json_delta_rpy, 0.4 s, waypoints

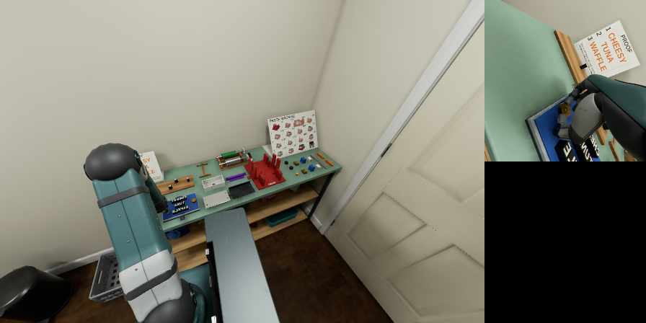R 191 -487 17, -19 -12 -97, 52 -85 0, 10, tips 16 28 106, 18 64 107, 7 44 70. Base. Head -105 41. Camera -82 92 797, -20 -73 -66, -97 26 0

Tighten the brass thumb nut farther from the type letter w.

{"arm": {"position": {"x": 0.3, "y": 0.9, "z": -1.5}, "rotation": {"roll": 3.8, "pitch": -6.2, "yaw": -10.1}, "grip": 0.00, "thumb": {"thumb_x": 1.9, "thumb_y": 12.5, "thumb_z": -4.7}, "index": {"index_x": 2.2, "index_y": -12.9, "index_z": -5.6}, "middle": {"middle_x": 0.0, "middle_y": 0.0, "middle_z": -4.3}}}
